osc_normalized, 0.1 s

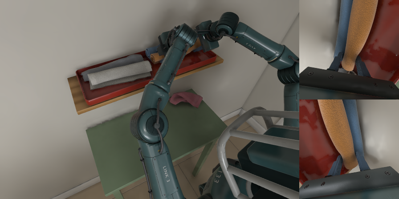R 610 -183 405, 68 0 -73, 73 0 68, 42. L 607 -6 405, 68 0 -73, -73 0 -68, 42. Base. Camera 53 316 836, 60 -29 -75, -44 -90 -1

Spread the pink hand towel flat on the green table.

[-0.005, 0.000, 0.006, 0.000, 0.000, 0.000, 0.10, -0.008, 0.000, 0.006, 0.000, 0.000, 0.000, 0.08, 0.000, 0.000, 0.000]
